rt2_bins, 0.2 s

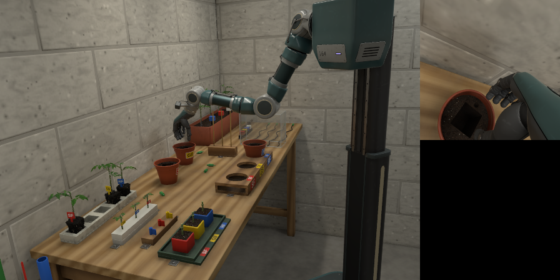R 464 -566 122, -4 6 -100, 47 -88 -8, 52, tips 15 13 124, 21 80 126, 4 81 126, -12 81 121, -28 83 109. Base. Camera 905 957 549, -34 -90 -27, -93 37 -6

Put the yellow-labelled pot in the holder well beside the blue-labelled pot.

0 140 118 127 133 126 112 116 128 128 128 128 128 128 128 128 128 128 128 128 128 128 128 128 128 128
